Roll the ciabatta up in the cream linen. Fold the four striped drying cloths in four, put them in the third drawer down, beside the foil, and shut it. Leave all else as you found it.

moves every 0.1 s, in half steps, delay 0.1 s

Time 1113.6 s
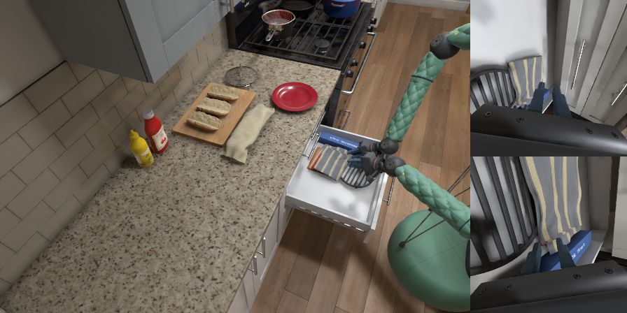C549 R627827522436568536440427533030e716694563 L609792482437553556466416541017e695732339

R497502501499500502500
R496502501
R496500501
R493498502
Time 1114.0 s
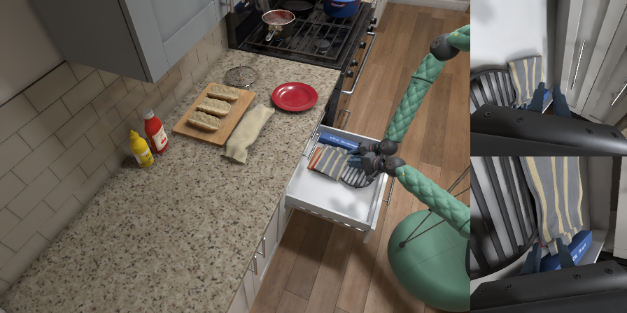C549 R626828522436568536441426533030e716695562 L609792482437553556466416541017e695732339

R493498502
R494498500
R496496501
R497496501
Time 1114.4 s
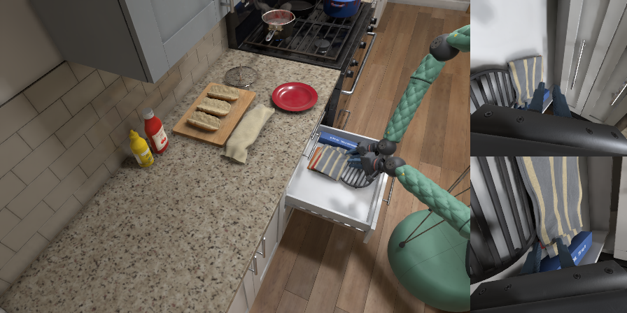C549 R624828523436568535441427533030e715694562 L609792482437553556466416541017e695732339

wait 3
R501496498
hold
R499494497
R497490495501498498500
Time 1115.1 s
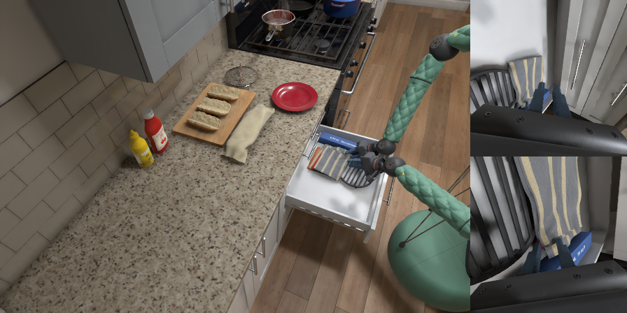C549 R624828523436568535441427533030e715694562 L609792482437553556466416541017e695732339

R496490492
R496492492
R495494490
R495492490
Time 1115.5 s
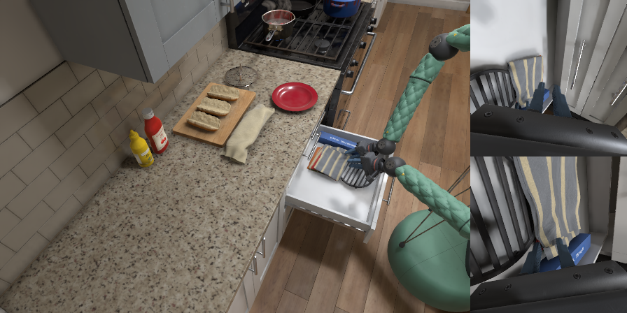C549 R623827521436568535440427532030e714694562 L609792482437553556466416541017e695732339

R497492491
R497492491e487498494
R496490492
R496490494
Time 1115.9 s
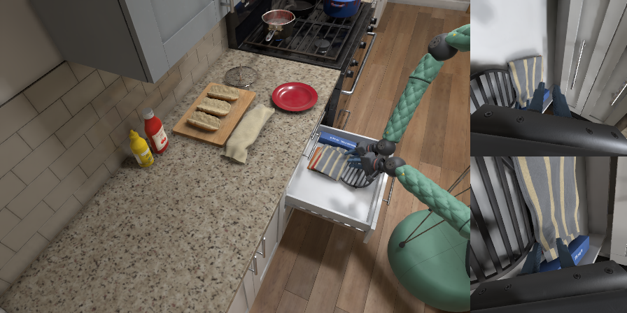C549 R622826520436568535440427532030e713693562 L609792482437553556466416541017e695732339

R496490499
R496490499
R496490501
R498492499
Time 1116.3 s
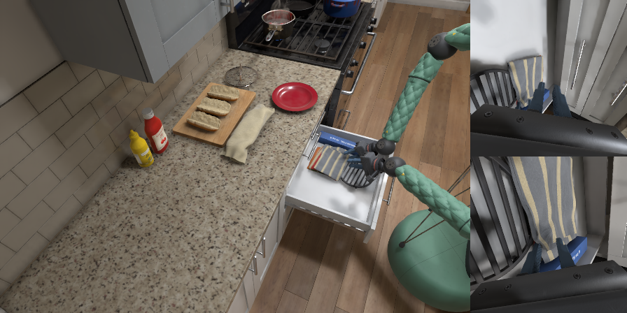C549 R621824519436568535440427532030e712693562 L609792482437553556466416541017e695732339

R498494499
hold
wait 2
R503496499500500500512
hold
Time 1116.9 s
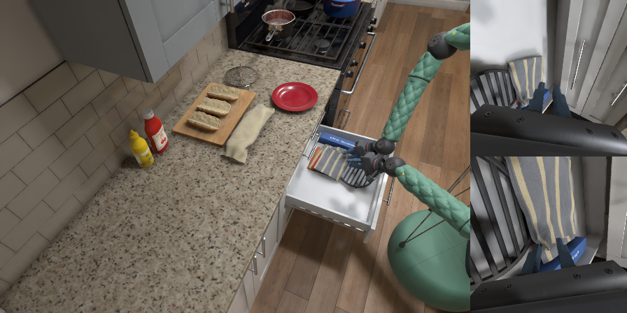C549 R621824520436568535440427532042e712692563 L609792482437553556466416541017e695732339

hold
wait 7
R503502497499500502482
R504506495
hold
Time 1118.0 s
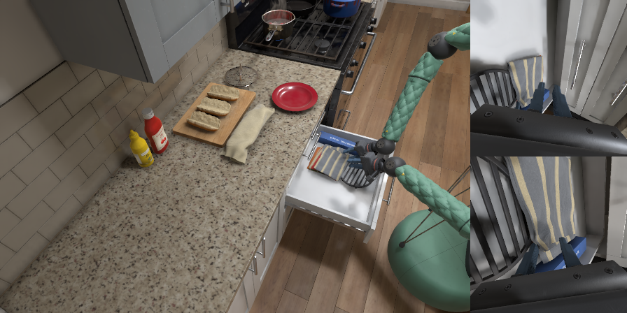C549 R621824519436568535440427533032e713693562 L609792482437553556466416541017e695732339

hold
hold
R502498501
hold
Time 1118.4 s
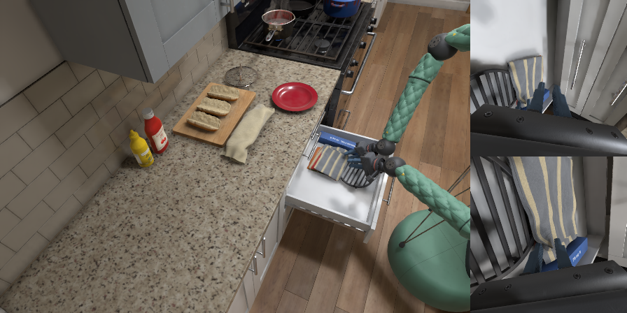C549 R621825519435568535440427533024e713693562 L609792482437553556466416541017e695732339

hold
R503498499502500501488
R503502499
hold
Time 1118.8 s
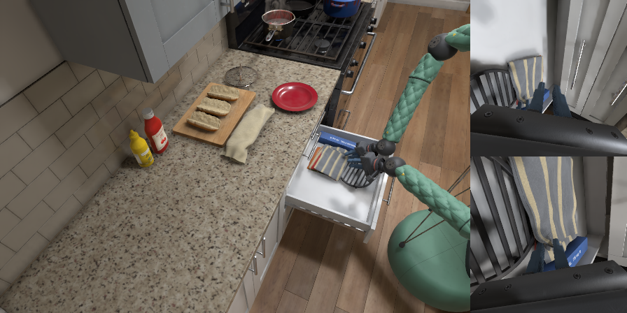C549 R621825519435568535440426532012e713694562 L609792482437553556466416541017e695732339

hold
hold
R503500497499500497494
R505502497499500497494
hold
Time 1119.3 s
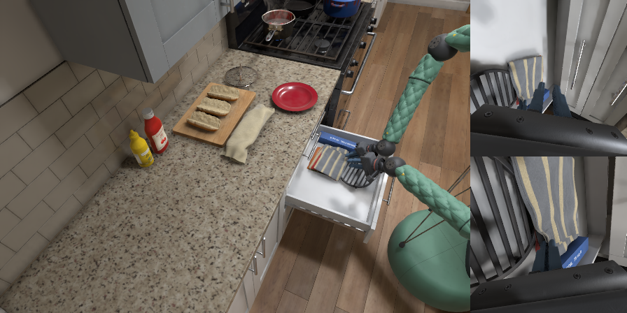C549 R622826519436569535440427533004e713694561 L609792482437553556466416541017e695732339

R503498499
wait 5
R501496498
R501492498
R502490501500502500500
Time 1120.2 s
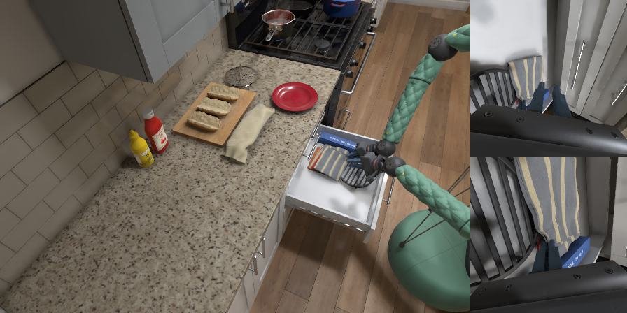C549 R622826519436569535440427533004e713694562 L609792482437553556466416541017e695732339

R503488503
R503488503
R503486503501502503500
R503488503e495496503
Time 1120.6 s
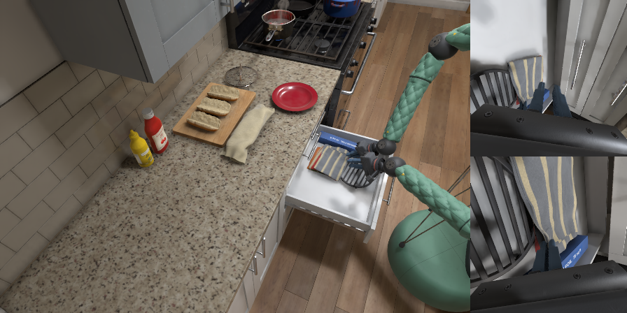C549 R622824519436569536440427533004e714693563 L609792482437553556466416541017e695732339

R504490506500504500500
R503490509500504500500
R504492508
R505492510501502503500
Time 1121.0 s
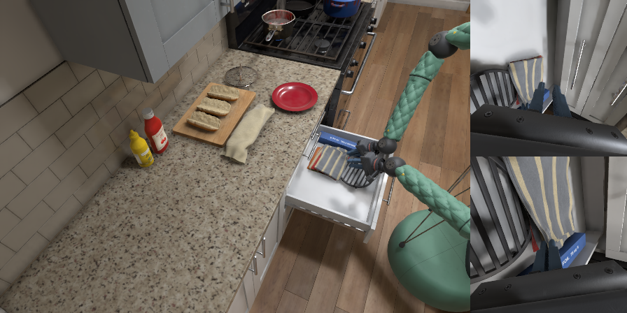C549 R623822521437568537441427535004e714692565 L609792482437553556466416541017e695732339

R505492510
R505494510502502501500
R505496510502502501500
R506498508500502500500
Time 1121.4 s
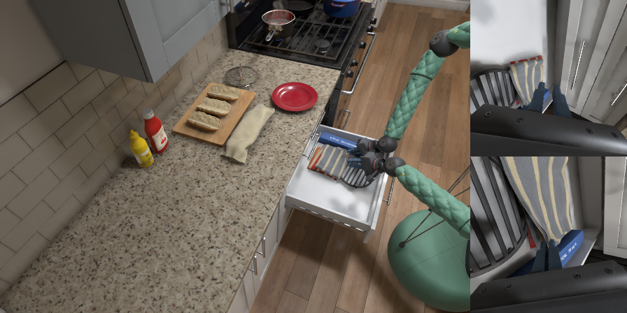C549 R624821523437567539443426535004e715692566 L609792482437553556466416541017e695732339

R506498508500502500500
R506496508
R506496508500502500500
R505498510
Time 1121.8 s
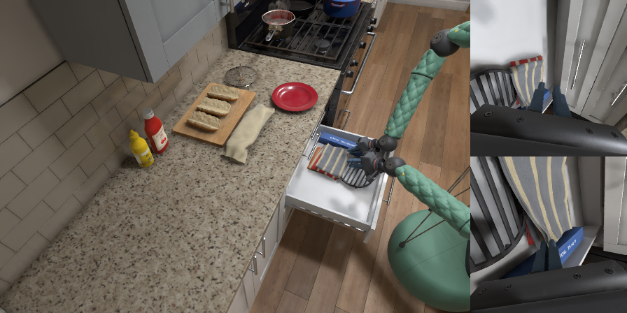C549 R625821526437567539443426535004e717691567 L609792482437553556466416541017e695732339

R505498510
R504498508
R503498503
R502498501500502500500
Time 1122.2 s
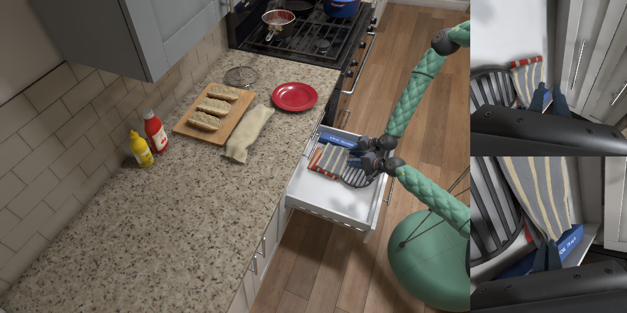C549 R626822527437567540443426536004e718691567 L609792482437553556466416541017e695732339

hold
hold
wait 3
R501496498502500501512
hold
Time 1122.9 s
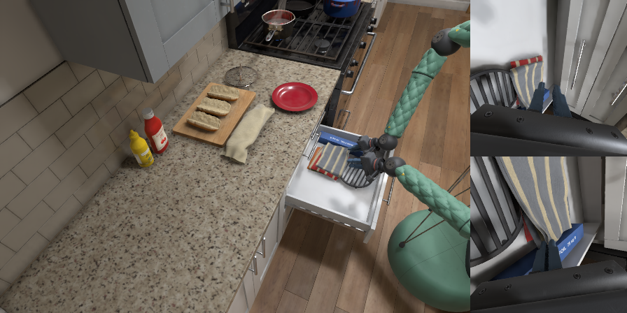C549 R626822528438567540443426536004e718691567 L609792482437553556466416541017e695732339

hold
hold
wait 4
R507496498e494496500
R513494494
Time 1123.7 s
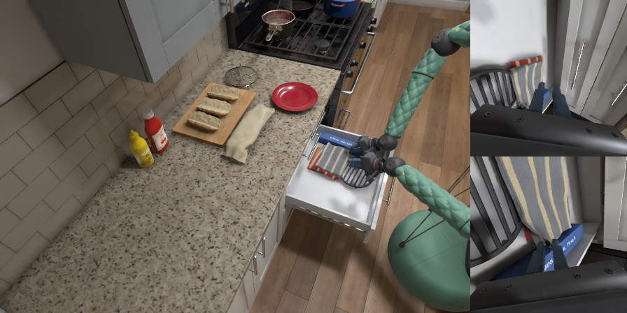C549 R626821527438567541444426536016e717691567 L609792482437553556466416541017e695732339

R516490488498500499500
R521486486
R519478485
R518472485
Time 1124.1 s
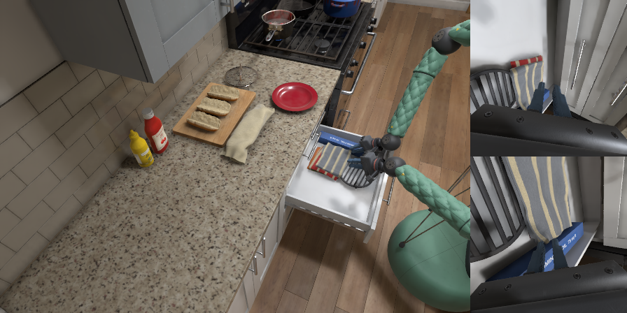C549 R630819525438568540443426537016e720690569 L609792482437553556466416541017e695732339

R513468485
R510468488e498486512
R506468489
R504468489
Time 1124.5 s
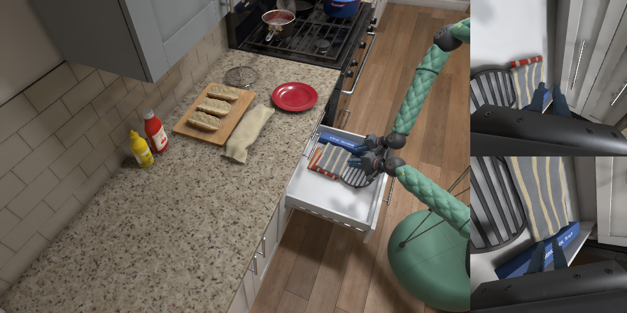C549 R632813523438568540443426537016e721687572 L609792482437553556466416541017e695732339

R503466490
R502466492
R502466494
R502464494e496484513
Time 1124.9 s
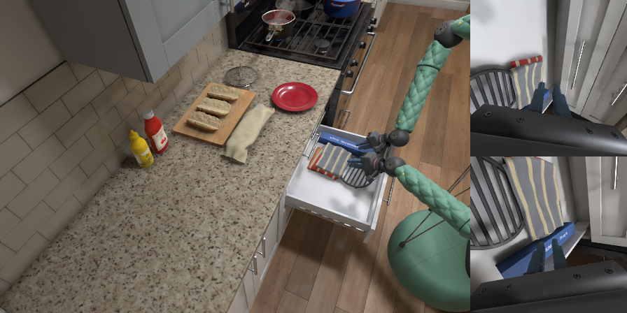C549 R633806521438568540443426537016e722685575 L609792482437553556466416541017e695732339

R502464492e494482513
R501468492
R499472496
R499480497
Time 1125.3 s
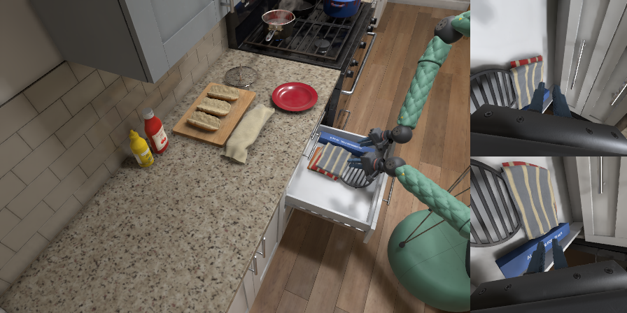C549 R633799520438568540443426537016e722682578 L609792482437553556466416541017e695732339

R501490498
hold
hold
hold
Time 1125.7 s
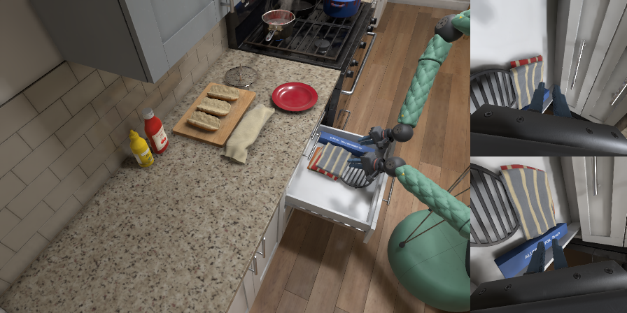C549 R633798520438568540443426537016e722681578 L609792482437553556466416541017e695732339

hold
hold
hold
R499498497
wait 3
R506492494500498500529 L499486491500500500540
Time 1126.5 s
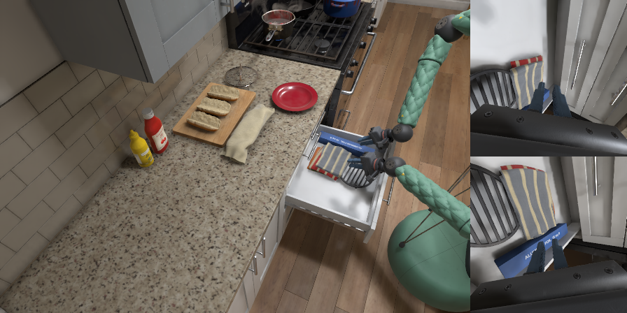C549 R633798519438568540443426537016e722681578 L609791482437553556466416541017e695732339

R511486487 L496474480500500500540
R515482480 L491460468500500500540
R519478473500498500500 L489450456500500500540e471482453
R522476469 L486442451500500500540e465478445
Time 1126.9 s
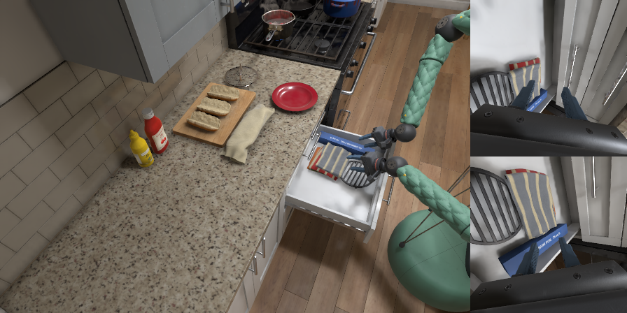C549 R636795516438568539443426536045e723681579 L607784475437553556466416542072e692729331

R523478467501498503500 L483442448502500501538e465476445
R526480464501496503500 L479440447
R527482462e497502497 L479440447
R526486464502498501500e494506494 L478444451
